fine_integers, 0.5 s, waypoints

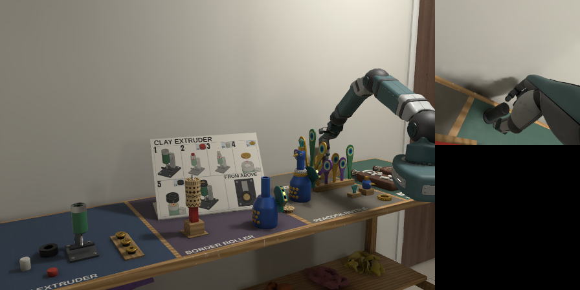R 353 -670 872, 0 0 -100, 38 -92 0, 29, tips 15 16 125, 15 77 126, 6 44 74. Base. Camera 431 1407 1328, 22 -96 -19, -98 -22 -2
35332,-67045,87151,-30791,-6152,34,2907,1477,1619,12470,1498,7669,12577,625,4384,7421,0,0,0

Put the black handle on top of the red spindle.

35288,-66850,86351,-30843,-6287,129,2396,1502,1956,12451,1540,7469,12528,625,4384,7331,-37,0,1
